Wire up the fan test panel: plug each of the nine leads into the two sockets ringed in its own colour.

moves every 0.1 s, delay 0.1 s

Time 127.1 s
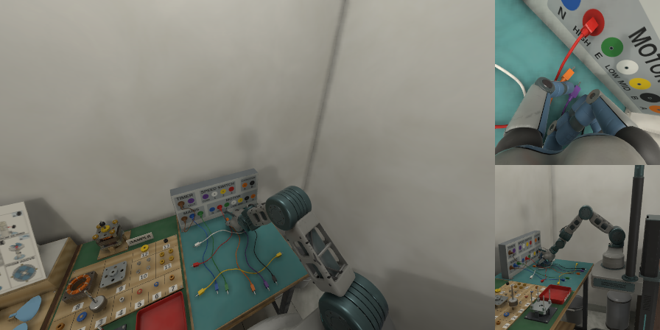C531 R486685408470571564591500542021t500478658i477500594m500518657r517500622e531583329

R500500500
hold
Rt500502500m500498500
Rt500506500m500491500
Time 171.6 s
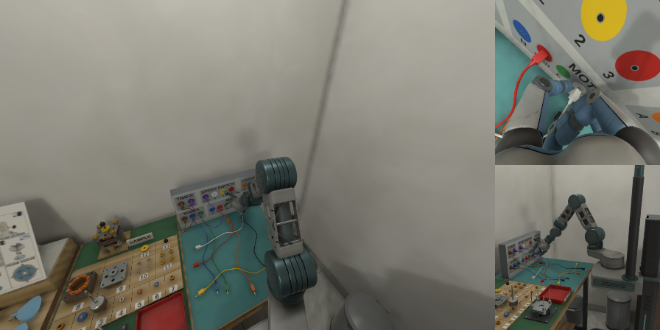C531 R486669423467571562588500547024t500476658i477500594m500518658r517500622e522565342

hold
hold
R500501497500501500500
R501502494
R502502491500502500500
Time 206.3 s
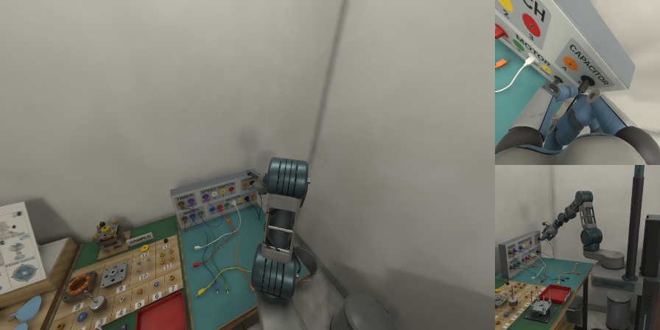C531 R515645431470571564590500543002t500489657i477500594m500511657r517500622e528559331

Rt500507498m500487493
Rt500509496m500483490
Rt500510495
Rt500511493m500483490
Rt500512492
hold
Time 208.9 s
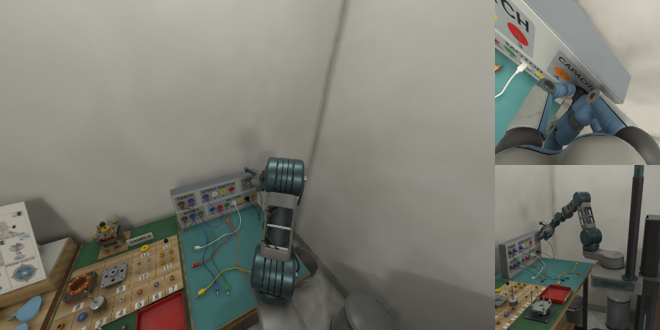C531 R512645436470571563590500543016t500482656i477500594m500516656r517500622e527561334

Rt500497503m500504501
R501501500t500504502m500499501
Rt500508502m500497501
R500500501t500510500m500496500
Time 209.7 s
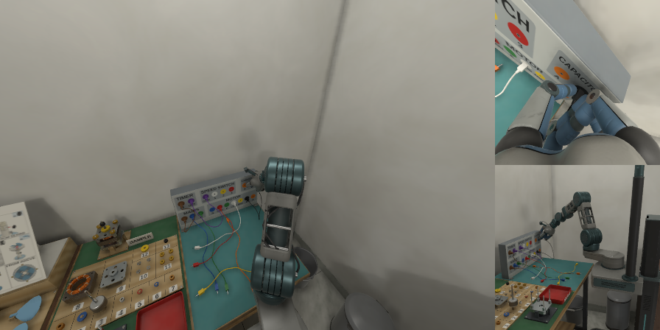C531 R512644437470571564590500543014t500485658i477500594m500518657r517500622e527561335

R500499500t500487499
R501496498t500494501
R502492496t500500502
R502487490499498499500t500503501
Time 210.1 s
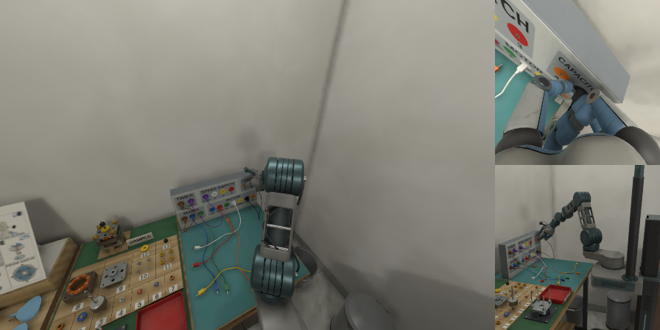C531 R512644436470571564590500543025t500474657i477500594m500518657r517500622e526561334

R500483484497495498500m500500501
R495483475494490497500
R491486466492484496500t500501500
R487492458490479494500
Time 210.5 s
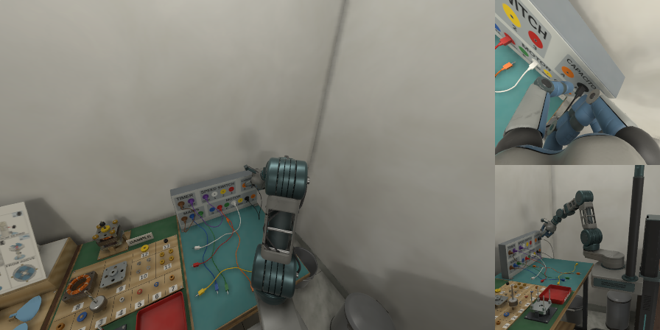C531 R512638430467574559587499549022t500477658i477500594m500518658r517500622e527558329

R482498452490475492500
R479503449491472492500
R478507447493471493500
R479511446496471496500
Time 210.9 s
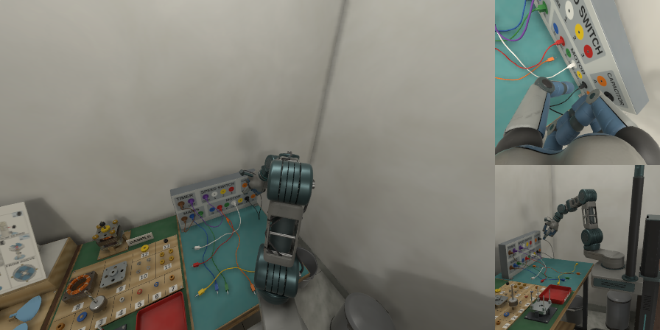C531 R505636410460584537566499575021t500478658i477500594m500518658r517500622e527556322

R478516445498471498500
R478519445498471499500e503498489
R479522446499471500500
R479524447499471500500
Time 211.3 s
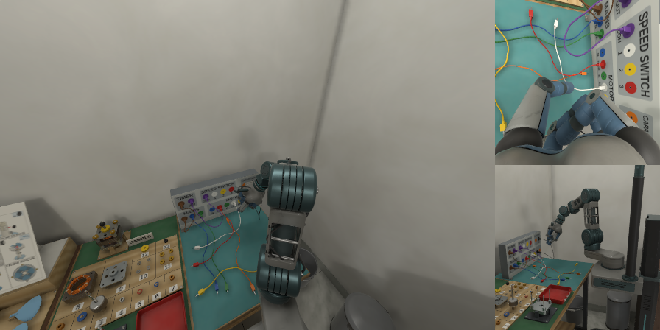C531 R496642388453587516531499595021t500478658i477500594m500518658r517500622e526555316

R479525447499472500500
R478526448499472501500
R480526451499474502500
R485521461499479502500
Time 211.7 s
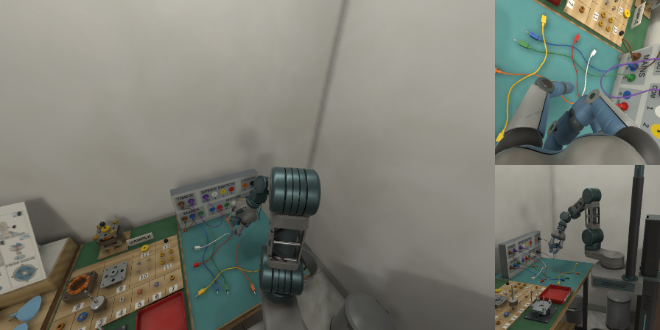C531 R487653365450586496491499600021t500478658i477500594m500518658r517500622e526555313

R489515472499485501500
R492512478499488501500
R492511480499489502500e501501510
R490513478499488502500e510502515
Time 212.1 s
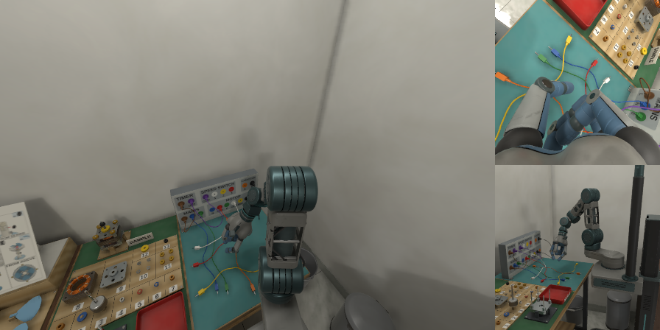C531 R481660351450585483467500594021t500478658i477500594m500518658r517500622e525555316

R489516472498485502500e513504521
R488517469498484503500e507505523
R490514475498487503500e500505518
R493509484499492502500e498504512
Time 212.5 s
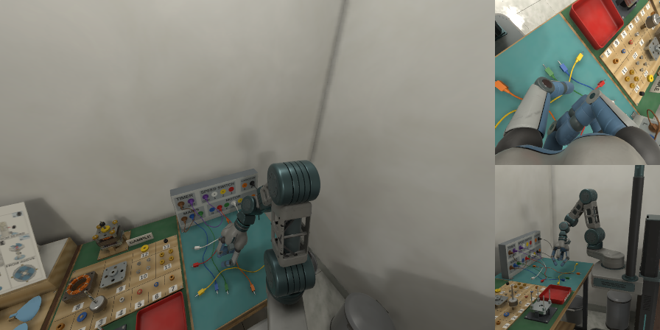C531 R476666340452583471449500586021t500478658i477500594m500518658r517500622e528557323

R497504493500496501500e500502505
hold
hold
hold
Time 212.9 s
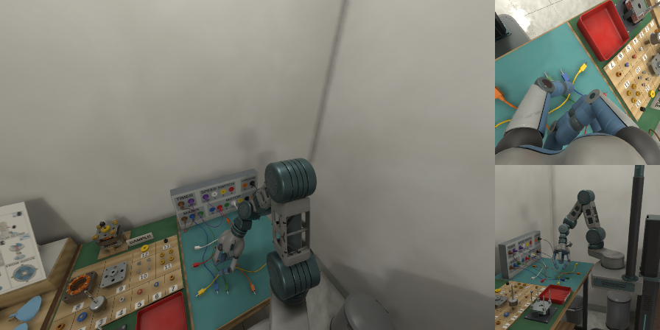C531 R475669336453582467442500581021t500478658i477500594m500518658r517500622e528558326

R495503496499500501500
R490506492498500502500e496504510
R482512486497501503500e492508517
R477517482496501505500e487513522
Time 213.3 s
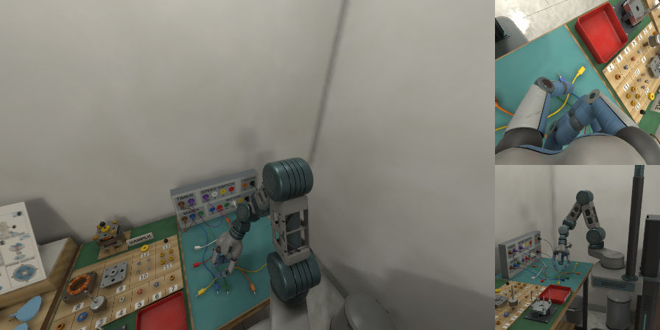C531 R472670334452581466442500581021t500478658i477500594m500518658r517500622e527558328

R475522480496501505500e480518525
R475524481497501505500e478521524
R481524486498501504500e480521521
R489523491e484520516
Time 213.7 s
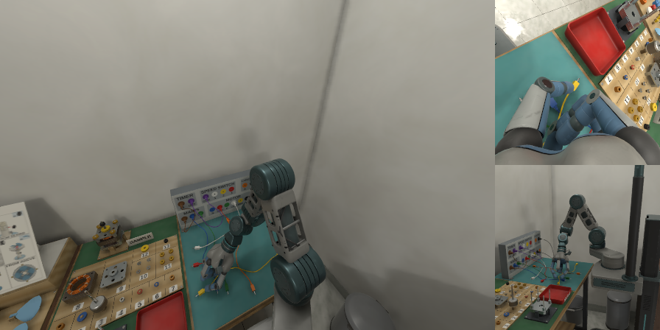C531 R462680325446575462443501582021t500478658i477500594m500518658r517500622e519565338

R495517496e490515510
R498510498e496509504
R500504500e499504502
hold
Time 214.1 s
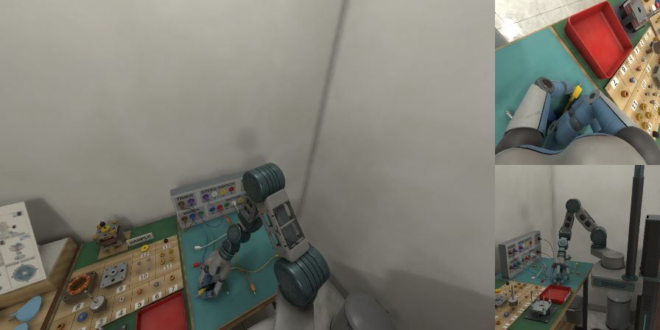C531 R459686324445575462443500582021t500478658i477500594m500518658r517500622e515571343

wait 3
Rm500500499
hold
R500499500
hold
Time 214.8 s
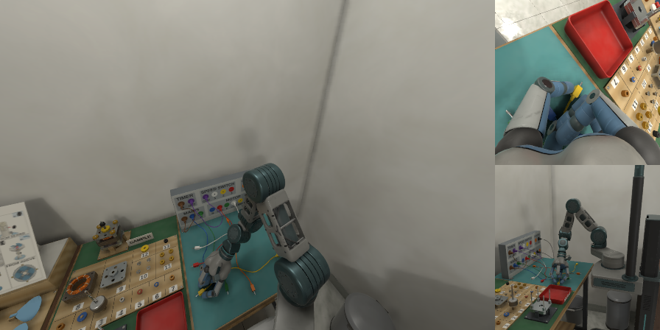C531 R459686324445575462443500582021t500478658i477500594m500518657r517500622e515572343

Rm500500501
hold
Rt500506500m500492500
Rm500491500
Rm500491499
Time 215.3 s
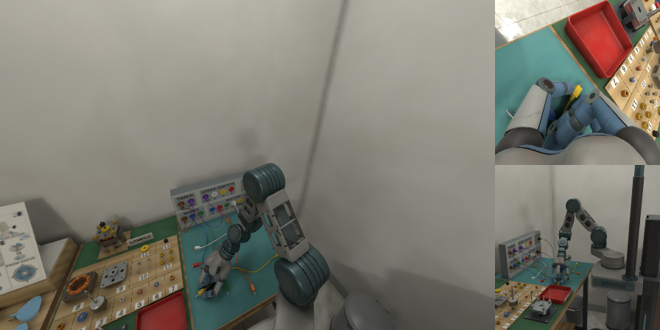C531 R459686324445575462443500582015t500481658i477500594m500514658r517500622e515572343

hold
Rt500503499m500492497
Rt500505499m500490495
Rt500506498m500488493
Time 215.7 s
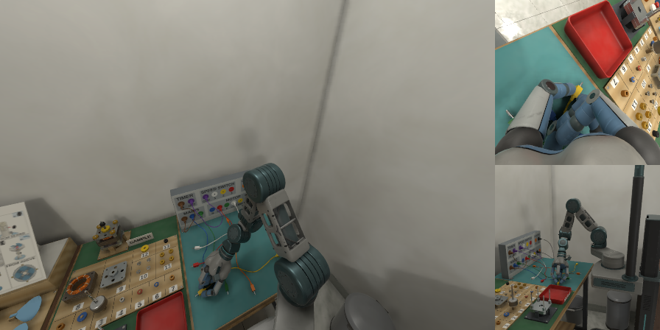C531 R459686324445575462443500582008t500482658i477500594m500510658r517500622e515572343

Rt500508496
Rt500509495m500488493
Rt500510493m500488492
hold
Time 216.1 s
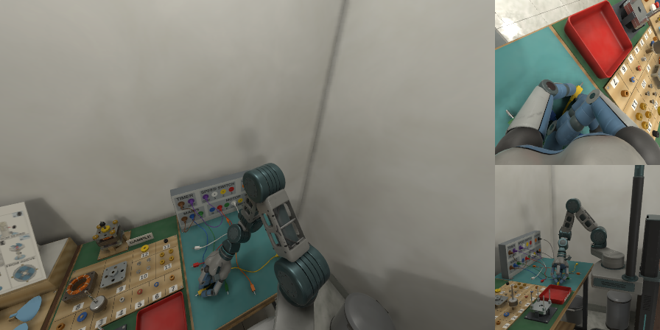C531 R459686324445575462443500582007t500483658i477500594m500509657r517500622e515572343

hold
hold
R500496500e505499495
R500491500e508495491
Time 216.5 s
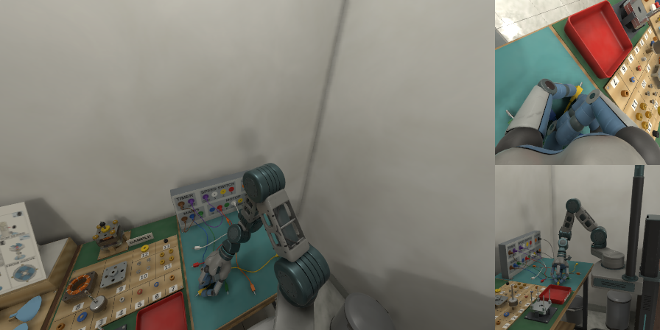C531 R459686324445575462443500582007t500484656i477500594m500510657r517500622e515572343

R501484500500501500500e514490485
R503479502500503499500e519486480
R509476507502507497500e526483473
R515477512503512495500e533481467
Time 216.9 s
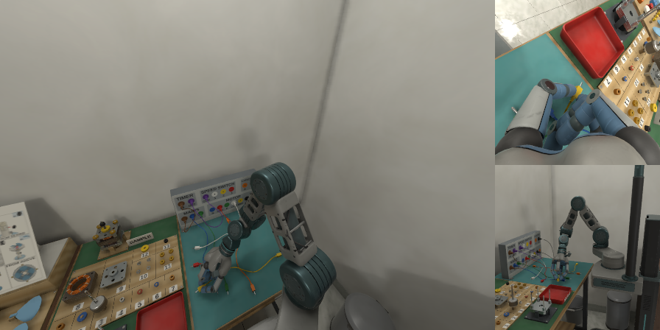C531 R460678325445575464446500584007t500484656i477500594m500510657r517500622e520568337

R522482518504518493500e537483464
R528486523504523491500e537485463
R532490526503526491500e536488465
R533492528502528492500e534493468
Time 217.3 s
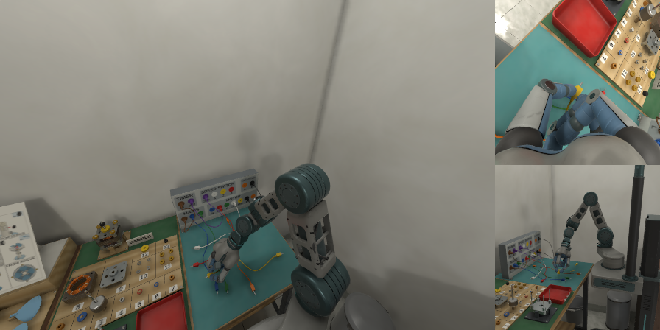C531 R470671333446583483471500596007t500484656i477500594m500510657r517500622e534560322

R535492530501529494500e532496471
R536492531500530496500e530498473
R536493531500530498500e525498477
R536493531500531499500e520497480
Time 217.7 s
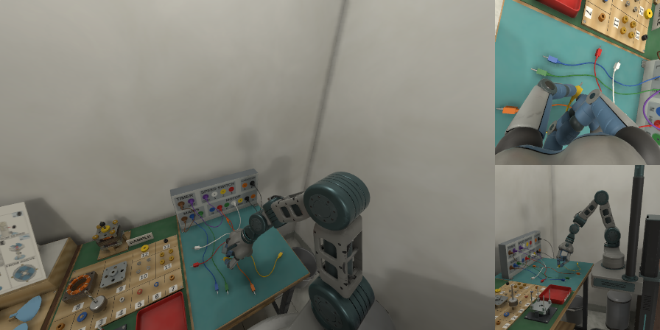C531 R485668346451587506513500599007t500484656i477500594m500510657r517500622e548558310

R535493532501531500500e516498479
R535493531501530501500
R535493530502530503500
R535494530504529504500
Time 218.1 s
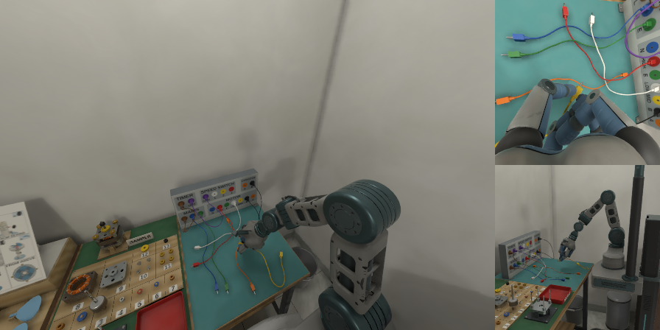C531 R500665360457586527554500584007t500484656i477500594m500510657r517500622e555557302

R533494530506528505500e507502488
R531494528508527506500
R524495528508524506500
R514498531508519505500
